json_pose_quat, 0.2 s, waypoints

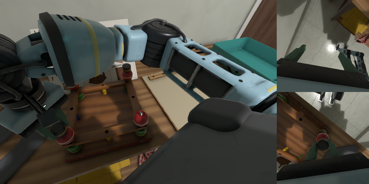R 447 18 157, 0 1 -100, -47 88 1, 34. L 303 548 156, 0 0 -100, 0 -100 0, 110. Base. Head -39 47. Camera 190 -50 468, 53 -43 -73, -63 -78 0
{"right": {"position": [0.447, 0.018, 0.157], "rotation": [0.000, 0.241, -0.971, -0.004], "gripper": 0.034}, "left": {"position": [0.303, 0.548, 0.156], "rotation": [0.000, -1.000, -0.001, 0.000], "gripper": 0.110}, "base": [0.000, 0.000, 0.000], "head": [-0.679, 0.819]}

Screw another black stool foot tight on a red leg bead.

{"right": {"position": [0.448, 0.017, 0.157], "rotation": [0.000, 0.240, -0.971, -0.003], "gripper": 0.000}, "head": [-0.678, 0.819]}
